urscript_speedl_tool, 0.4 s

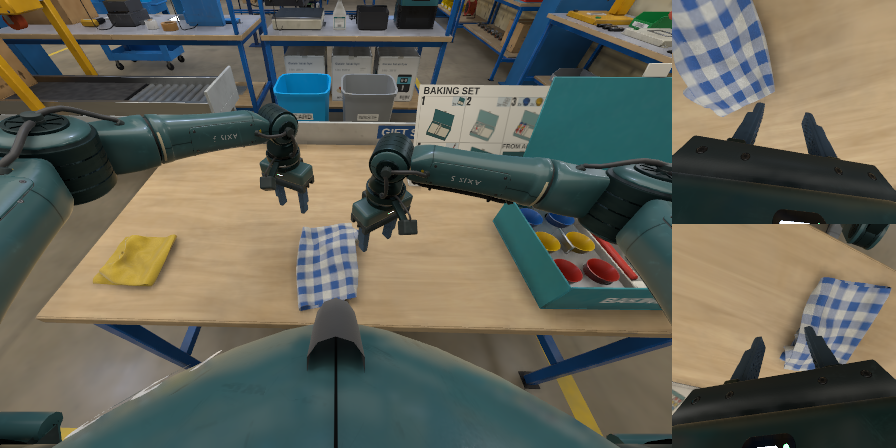R 87 436 339, -1 100 1, -85 0 -53, 56. L -107 439 452, 1 100 0, -89 1 46, 53. Base. Head 0 49. Camera 550, 0 75 66, 100 0 0

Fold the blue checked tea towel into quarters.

speedl(in_tool([-0.027, -0.057, -0.002, 0.00, 0.00, 0.68]), a=5) # right
rq_move(118) # right
speedl(in_tool([-0.006, 0.007, -0.003, 0.00, 0.00, -0.70]), a=5) # left
rq_move(131) # left
set_base([0.000, 0.000, 0.000])
set_head([0.00, 0.00])
